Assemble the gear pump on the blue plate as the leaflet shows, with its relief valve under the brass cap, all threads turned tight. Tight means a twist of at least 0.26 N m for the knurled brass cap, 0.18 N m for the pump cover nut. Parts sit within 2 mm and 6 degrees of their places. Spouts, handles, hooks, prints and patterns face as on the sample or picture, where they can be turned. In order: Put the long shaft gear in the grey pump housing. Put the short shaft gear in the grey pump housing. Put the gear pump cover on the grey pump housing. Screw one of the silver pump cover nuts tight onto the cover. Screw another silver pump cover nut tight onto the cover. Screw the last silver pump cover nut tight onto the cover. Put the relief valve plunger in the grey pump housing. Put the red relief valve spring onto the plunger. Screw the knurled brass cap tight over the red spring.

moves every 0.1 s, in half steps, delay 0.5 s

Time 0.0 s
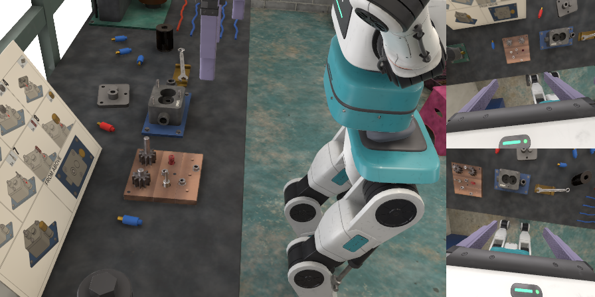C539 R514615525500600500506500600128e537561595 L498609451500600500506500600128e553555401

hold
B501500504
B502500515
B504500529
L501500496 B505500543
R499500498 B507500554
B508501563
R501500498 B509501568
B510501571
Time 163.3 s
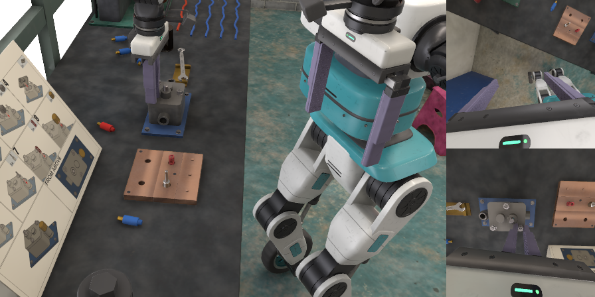C539 R466664498500600500481500402016e483612570 L547609398500600500456500590128e618562383

R519494410500464500500e495482414
R520504404500462500500
R521506402500462500500
R521508402499462502500
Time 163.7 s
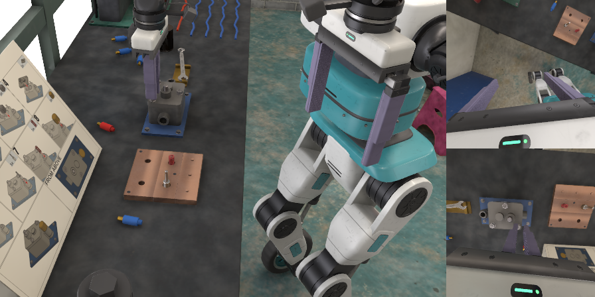C539 R467658493500600500489500401024e482607565 L547609398500600500456500590128e618562383

R521508402498462501500
R522506404498462499500
R522508406499464502500
R517514415498468501500
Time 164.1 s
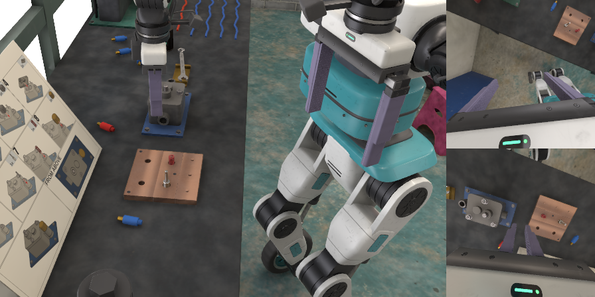C539 R471658472501600501518501402024e482604545 L547609398500600500456500590128e618562383

R512516433498472501500
R507518458498480501500
R504516478498490501500
R500510492500496500500
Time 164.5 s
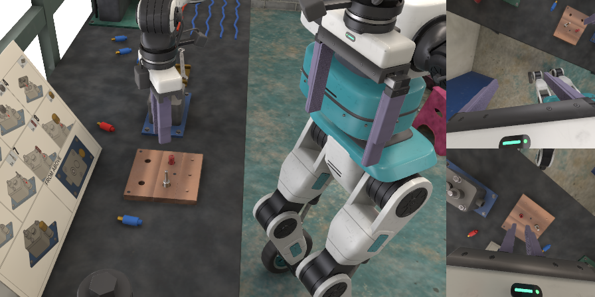C539 R477660451500600501545501411024e488603524 L547609398500600500456500590128e618562383

R501504498
hold
hold
hold
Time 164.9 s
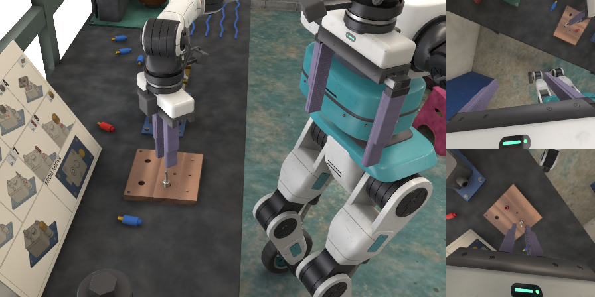C539 R479664441500600500559500419024e494604514 L547609398500600500456500590128e618562383

hold
R498506499
R498514499
R500522500
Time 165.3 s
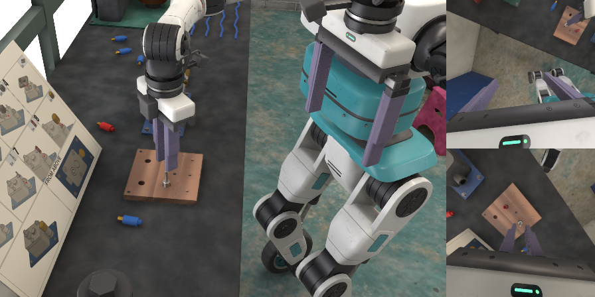C539 R479664440500600500559500419024e494604513 L547609398500600500456500590128e618562383

R500526500
R498522499
R498516499
hold
hold
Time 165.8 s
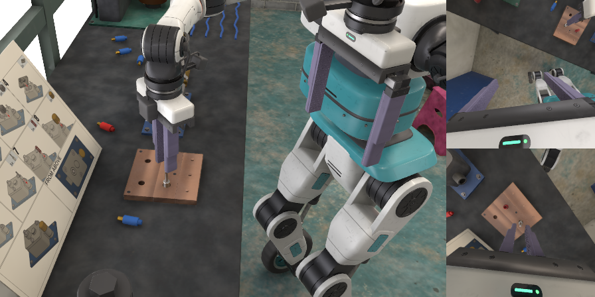C539 R479666440500600500559500419024e494605513 L547609398500600500456500590128e618562383

R500500500500500500476
hold
hold
hold
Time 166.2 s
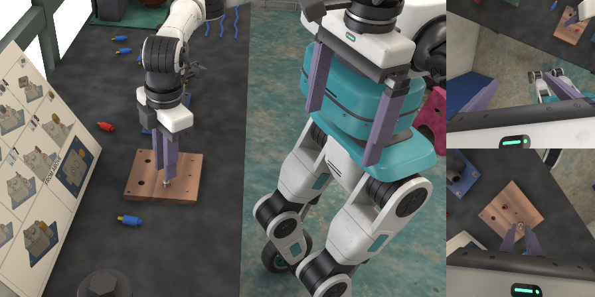C539 R478671440500600500559500419024e494607513 L547609398500600500456500590128e618562383

hold
hold
hold
hold
R502490501
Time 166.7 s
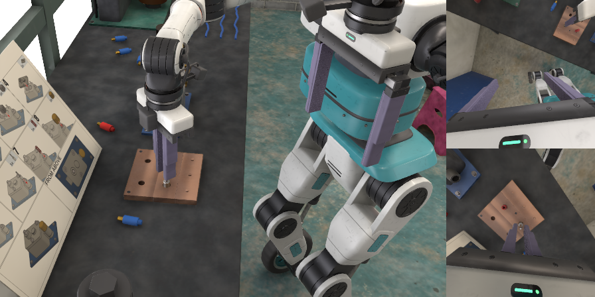C539 R478671440500600500559500419005e494607513 L547609398500600500456500590128e618562383

R502478501
R499468502500498500500
R500460506500496500500
R499450527500490500500
R497444549500484500500
R496450574501482498500
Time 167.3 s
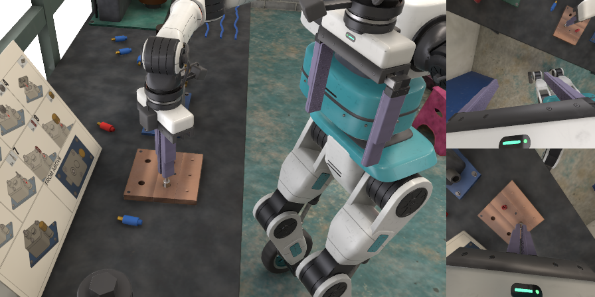C539 R478669440500600500559500419005e494606514 L547609398500600500456500590128e618562383

R497462588501482498500
R497470595501480498500e468484595
R496474598502480499500e475476597
R496474598502480499500e483480593
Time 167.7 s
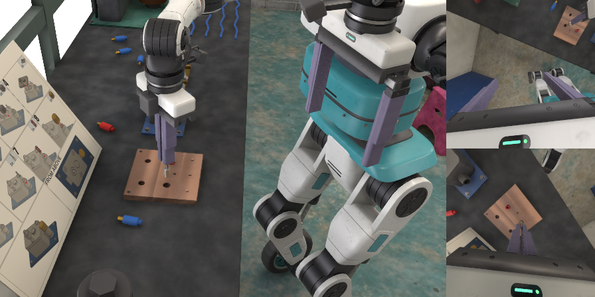C539 R478659444499600500564500423005e491601520 L547609397500600500456500590128e618562383

R496474598502480499500e491470593
R496476598501480498500e497472593
R496474596501480498500e502488590
R496474598502480499500e508496591
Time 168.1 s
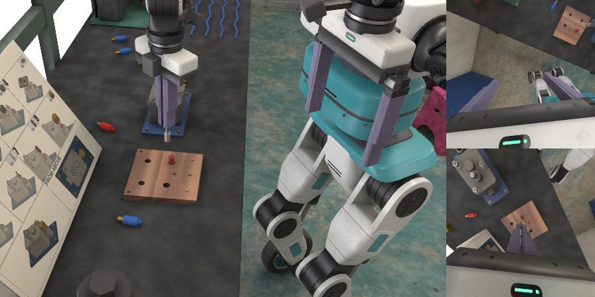C539 R477651464499600499575500433005e483598540 L547609398500600500456500590128e618562383

R496474598502480499500e517478590
R496476596502480499500e523482591
R496480596500480500500e526496586
R496498596500480500500
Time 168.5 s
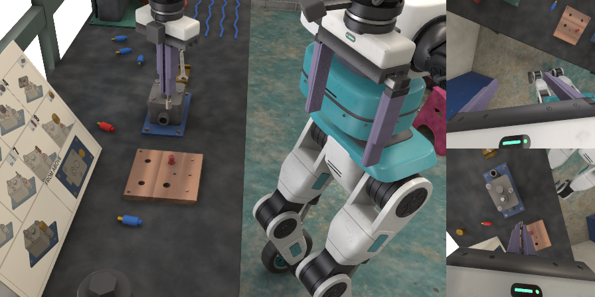C539 R476645485500600499584500446005e482593562 L547609398500600500456500590128e618562383

R497518588502480499500
R498542562502482499500
R499554535502486499500
R498546514502490501500
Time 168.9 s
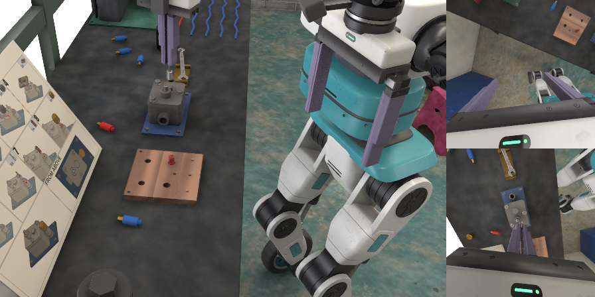C539 R475640507500600500591500459005e487591582 L547609398500600500456500590128e618562383

R499530504500494500500
R500514500
hold
hold
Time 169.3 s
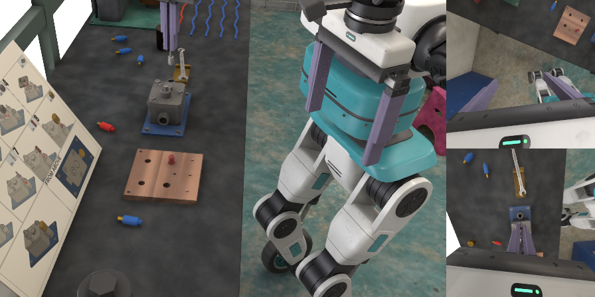C539 R475646524500600500596500473005e492596595 L547609398500600500456500590128e618562383

R500506500
R499514498
R499520498
R500524500
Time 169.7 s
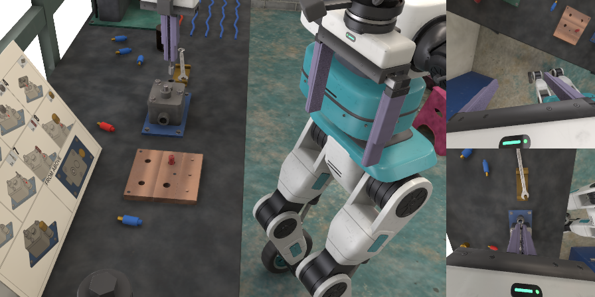C539 R475651525500600500597500477005e492598596 L547609398500600500456500590128e618562383

R500528500
R500528500
R500526500
R500524500
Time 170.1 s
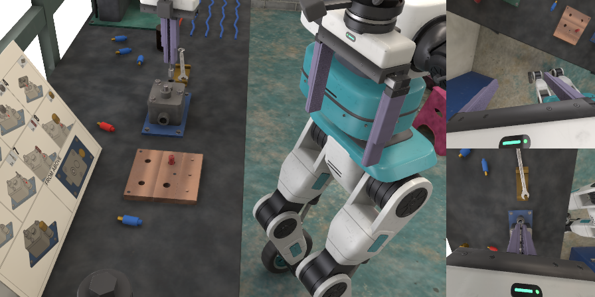C539 R474654524500600500597500476005e492599596 L547609398500600500456500590128e618562383

R500524500
R500522500
R500520500
R500518500
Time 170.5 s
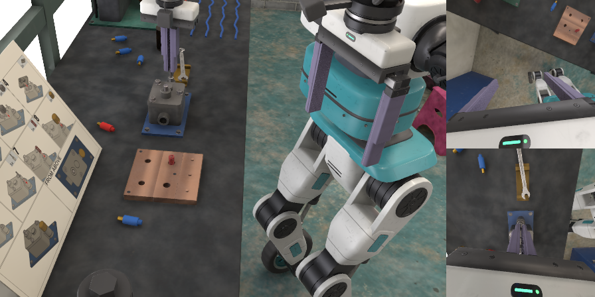C539 R474660525500600500597500476005e493601597 L547609398500600500456500590128e618562383

R500510500
hold
hold
R500502500500500500511
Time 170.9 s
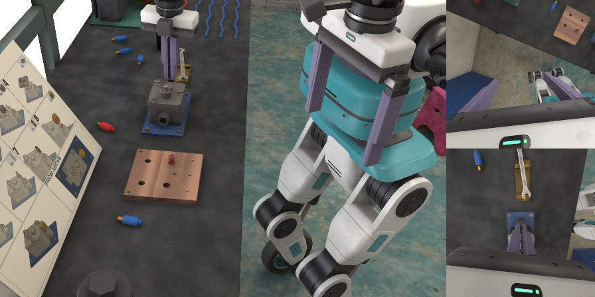C539 R474665524500600500597500476005e493603597 L547609398500600500456500590128e618562383

hold
hold
hold
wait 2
R500486500500500500512
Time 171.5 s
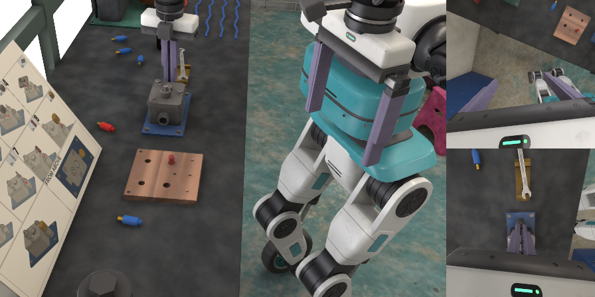C539 R474666524500600500597500476007e493603597 L547609398500600500456500590128e618562383

R501470498
R501446488e494474490
R501428473
R503438445
R507462415
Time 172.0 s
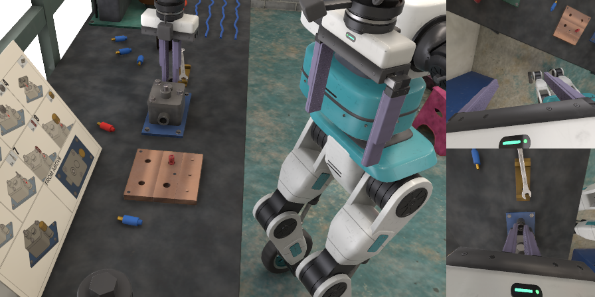C539 R474666525500600500597500476026e493603597 L547609398500600500456500590128e618562383

R509490401
R508512396
R508520396
R508520396
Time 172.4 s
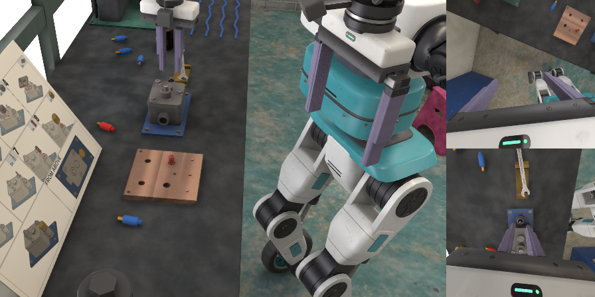C539 R475654520500600500597500476028e489597591 L547609398500600500456500590128e618562383

R508522396
R508522396
R508526396e506502404
R506530402
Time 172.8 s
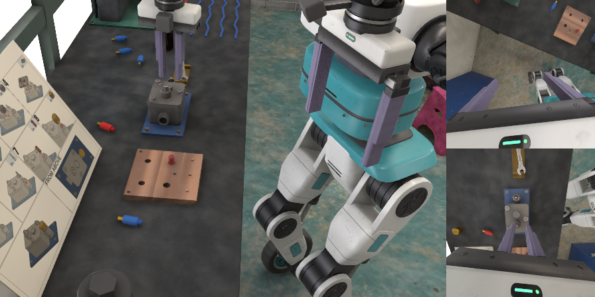C539 R477653498500600501597500476028e483596569 L547609398500600500456500590128e618562383

R504540418
R502548440
R501542467
R499528487
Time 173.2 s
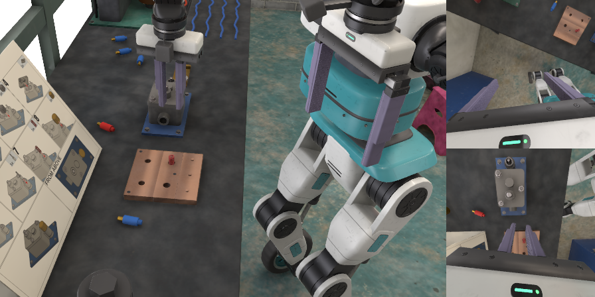C539 R479657475501600501597500476028e482597546 L547609398500600500456500590128e618562383

R501516498
hold
hold
hold
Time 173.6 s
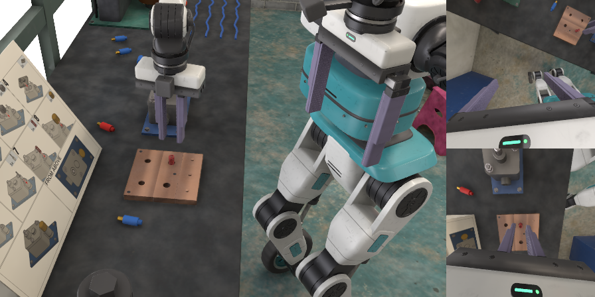C539 R480666459501600501597500476028e485601533 L547609398500600500456500590128e618562383

R498506501
R498514501
R498522501
R500526500
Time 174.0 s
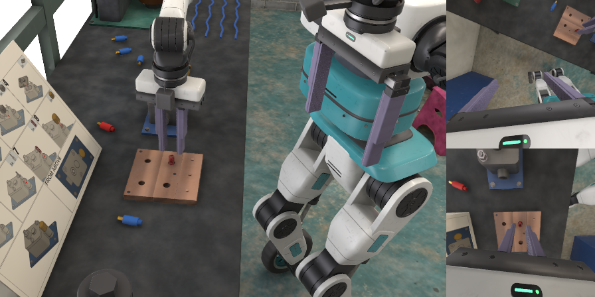C539 R480669458500600500597500476028e485602533 L547609398500600500456500590128e618562383

R500524500
R500516500
R500508500
hold
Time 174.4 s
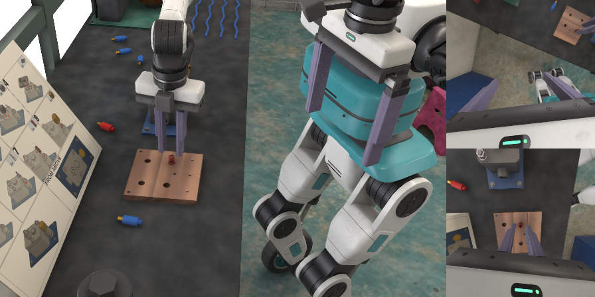C539 R479672458500600500597500476028e485604533 L547609398500600500456500590128e618562383

hold
R500500500500500500496
hold
hold
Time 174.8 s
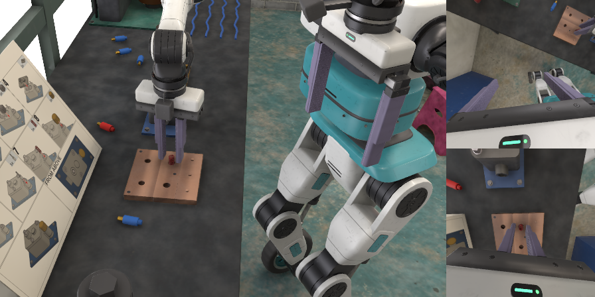C539 R479676458500600500597500476028e485606533 L547609398500600500456500590128e618562383

R500500500500500500496
hold
R500500500500500500496
hold
R500498500500500500496
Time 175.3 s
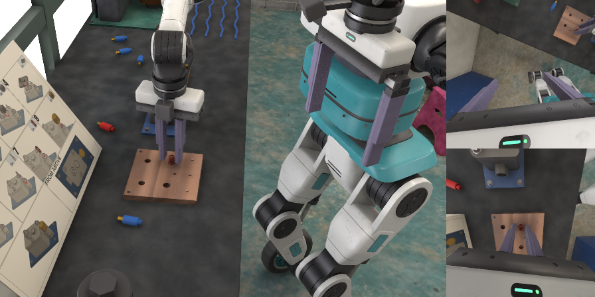C539 R479676458500600500597500476024e485606533 L547609398500600500456500590128e618562383

hold
R500500500500500500497
hold
R500500500500500500497
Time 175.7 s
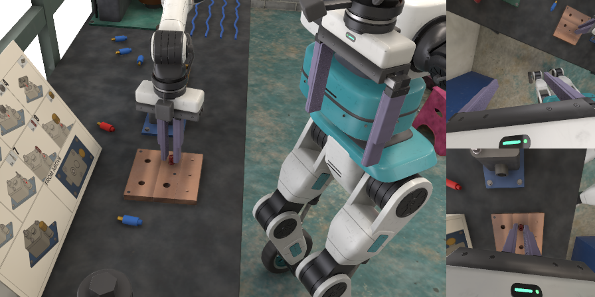C539 R479676458500600500597500476017e485606533 L547609398500600500456500590128e618562383

hold
R500500500500500500497
hold
hold
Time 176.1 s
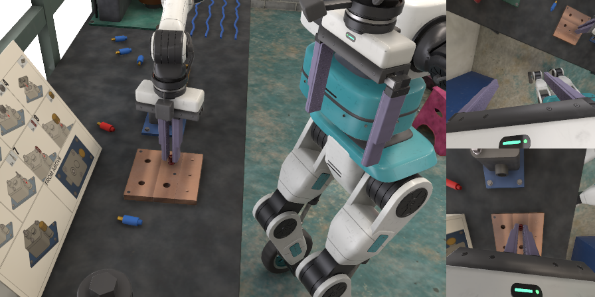C539 R480676458500600500597500476012e485606533 L547609398500600500456500590128e618562383

R500490500
R500478500
R499464502
R500454506
R499440527
R496432551
R494438575
R494452590
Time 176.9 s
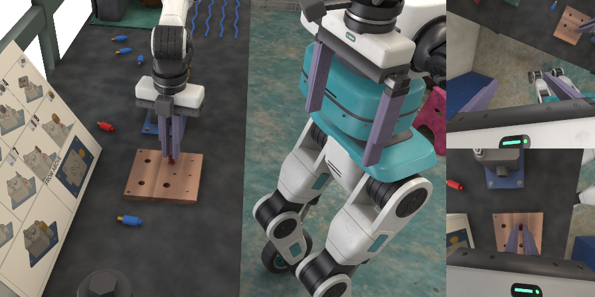C539 R479671458500600500597500476012e485603534 L547609398500600500456500590128e618562383

R494460598
R493466602
R493468602
R493468602
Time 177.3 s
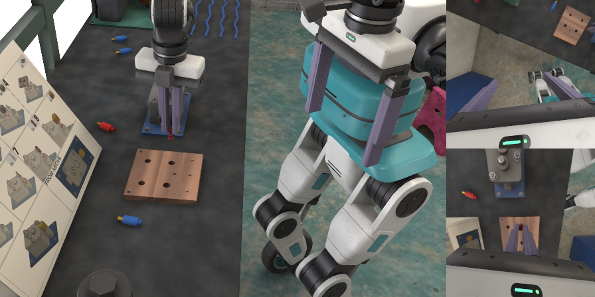C539 R479658469500600500597500476012e483597544 L547609398500600500456500590128e618562383

R493468602
R493470600
R493486602
R492504597e535506584
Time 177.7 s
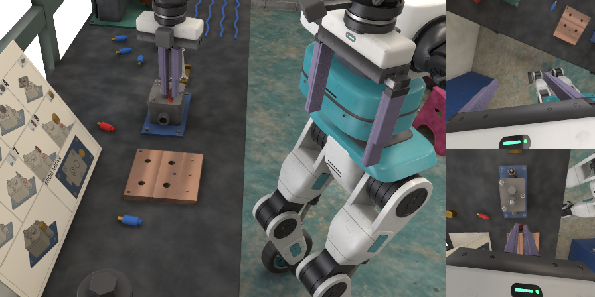C539 R477649491499600499597500476012e482594565 L547609398500600500456500590128e618562383

R494534573
R499554543
R499550520
R498532506
